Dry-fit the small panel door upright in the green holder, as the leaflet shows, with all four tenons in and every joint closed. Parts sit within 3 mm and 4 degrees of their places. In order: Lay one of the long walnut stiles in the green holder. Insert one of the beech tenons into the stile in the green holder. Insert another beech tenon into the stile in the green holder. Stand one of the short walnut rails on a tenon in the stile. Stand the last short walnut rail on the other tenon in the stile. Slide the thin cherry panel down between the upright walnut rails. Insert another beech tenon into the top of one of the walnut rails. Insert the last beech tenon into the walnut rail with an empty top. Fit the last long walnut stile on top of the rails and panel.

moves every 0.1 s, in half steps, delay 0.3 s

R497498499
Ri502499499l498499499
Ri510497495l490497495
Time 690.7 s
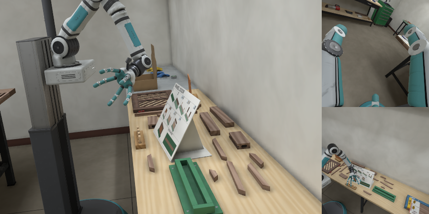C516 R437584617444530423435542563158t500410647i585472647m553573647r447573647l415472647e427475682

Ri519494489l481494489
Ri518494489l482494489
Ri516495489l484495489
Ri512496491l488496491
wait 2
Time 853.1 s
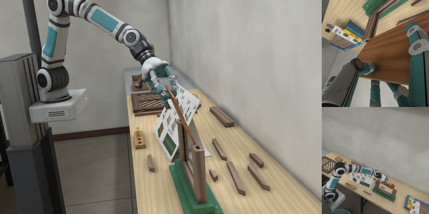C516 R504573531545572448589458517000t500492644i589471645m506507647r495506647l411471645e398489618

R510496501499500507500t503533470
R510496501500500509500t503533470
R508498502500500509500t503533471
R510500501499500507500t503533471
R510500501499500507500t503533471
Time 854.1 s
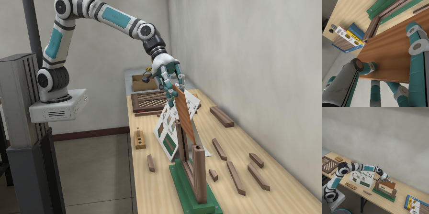C516 R510573532534577446594472519000t500492644i589471645m506507647r496507647l411471645e406493616

R509500500499500507500t503533471
R509500500500500509500t503533471
R510500501500500509500t503533471
R510500501499500507500t503533471
R510502501499500507500t503533471
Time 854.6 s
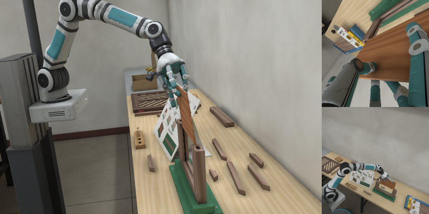C516 R513573532527579445596480518000t500492644i589471645m506507647r495506647l411471645e410495615

R509502500499500507500t503533471
R509502500499500507500t503533471
R507500501499500507500t503533471r523465458
Rt503533471
R498500501t503533471
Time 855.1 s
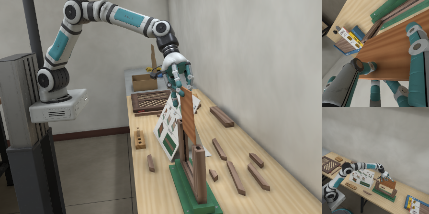C516 R516574533521580444597487519000t500492644i589471645m506507647r495506647l411471645e415499614

Rt503533471
Rt503533471
R497498499t503533471
R497496499t503533471
R495492498501500497500t503533471
R492490498503500494500t503532471
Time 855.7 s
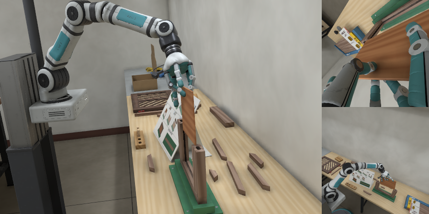C516 R516574533520580444598489519000t500492644i589471645m506507647r495506647l411471645e416499614

R485490497506500490500t503532472r524465458
R476488497508498485500t503533472
R469488497507498480500t503533472
R466490496510498476500t503533472
R466494496512496475500t503533471
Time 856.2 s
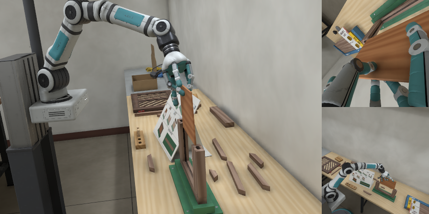C516 R515572532525581446597483519000t500492644i589471645m506507647r495506647l411471645e411496614

R465494494512496475500t503533471
R466494496511498478500t503533471
R470494496509498479500t503533471
R476496497507498483500t503533471
R483496498505500488500t503533471
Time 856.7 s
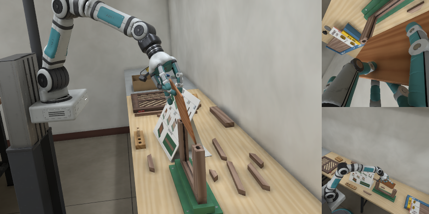C516 R506571531543578455590460518000t500492645i589471645m506507647r495506647l411471645e399490616

R490496499t503533471r524465457
Rt503533471m476476472
Rt503533471
Rt503533471
Rt503533471
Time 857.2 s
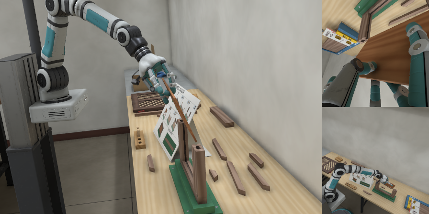C516 R502570530552575459585450517000t500492645i589471645m506507647r495506647l411471645e395488616

Rt504533471
Rt504533471
Rt504533471
R497496504t504533471
Rt504533471
R496498502t504533471
Rt504533472
R496498500499500498500t504532472
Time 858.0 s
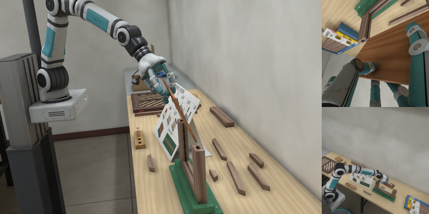C516 R503570530552575459585450517000t500492645i589471645m506507647r495506647l411471645e395488616

R496500502491504496500t504533472
R496504505482506496500t504533472
R497508506485504497500t504533472
R497508504t504532472
R498506501t504532471
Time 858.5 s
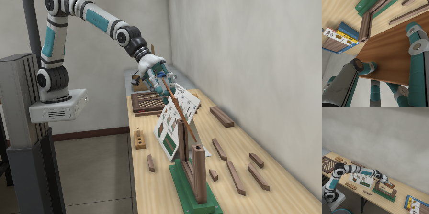C516 R502571530552572454585450517000t500492645i589471645m506507647r495506647l411471645e395488618

R497506499t504533471m477476472
R496502500t504532471
R494500501t504532471r524465456
R492500502t504532472
R491500500t504532472
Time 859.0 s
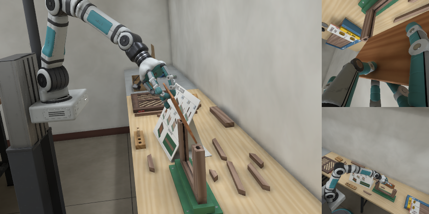C516 R502573531552569450585450519000t500492645i589471645m506507647r495506647l411471645e395488618

R493498499t504532472
R493498499t504532472
R498498501501500502500t504532472
R505496502498500505500t504532472
R508494502498500508500t504532472
